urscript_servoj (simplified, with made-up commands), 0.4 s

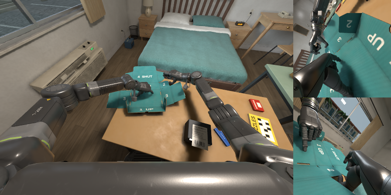R joints 47 23 -32 46 106 -51 -81, 637 -162 844, 29 44 -85, 48 70 52, 26, tips 15 18 106, 16 76 108, 6 43 74, -10 40 66, -22 39 59. L joints 67 25 -92 80 73 -35 -26, 520 8 812, 25 4 -97, -21 98 -1, 74, tips 15 15 122, 15 -105 124, 7 -43 74, -10 -40 66, -22 -39 59. Torso joints 329. Base. Head 0 54. Camera 70 -2 1410, 57 0 -82, 0 -100 0
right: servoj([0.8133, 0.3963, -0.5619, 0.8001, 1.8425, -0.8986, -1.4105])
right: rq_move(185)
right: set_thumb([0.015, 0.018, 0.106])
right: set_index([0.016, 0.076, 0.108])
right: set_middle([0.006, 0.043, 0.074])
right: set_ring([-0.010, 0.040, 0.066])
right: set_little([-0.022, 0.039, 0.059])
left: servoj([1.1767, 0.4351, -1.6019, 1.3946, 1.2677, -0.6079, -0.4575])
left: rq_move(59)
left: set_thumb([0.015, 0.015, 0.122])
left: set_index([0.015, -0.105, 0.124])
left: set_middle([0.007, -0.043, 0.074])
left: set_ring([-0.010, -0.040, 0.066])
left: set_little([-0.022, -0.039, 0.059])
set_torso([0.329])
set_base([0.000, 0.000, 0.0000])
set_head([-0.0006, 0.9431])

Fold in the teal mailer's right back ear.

right: servoj([0.8710, 0.3486, -0.5918, 0.7965, 1.8281, -0.9800, -1.3997])
right: rq_move(182)
right: set_thumb([0.021, 0.018, 0.106])
left: servoj([1.1592, 0.4241, -1.6119, 1.3644, 1.2815, -0.6008, -0.4839])
left: rq_move(100)
left: set_thumb([0.020, -0.008, 0.127])
left: set_index([0.019, -0.091, 0.128])
left: set_little([-0.022, -0.039, 0.060])
set_base([0.000, 0.000, -0.0004])
